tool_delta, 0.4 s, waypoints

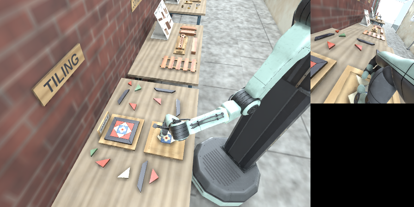R 43 846 574, -33 94 10, 26 -1 97, 10, tips 22 35 129, 24 74 131, 8 54 76, -13 52 68. Base. Camera 894, 0 74 68, 100 0 0

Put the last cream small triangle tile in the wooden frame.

R468428496507499485490t501506497i501494497m500500500r500500500 B500500500
